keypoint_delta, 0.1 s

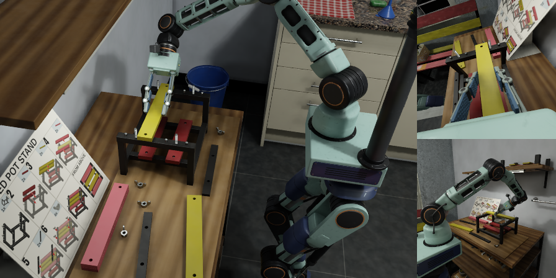R -121 868 1195, -12 63 -77, -99 0 16, 44. Base. Camera 1064, 3 64 77, 100 -5 0

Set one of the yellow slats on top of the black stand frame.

R500503500489499502511499498 B500500500
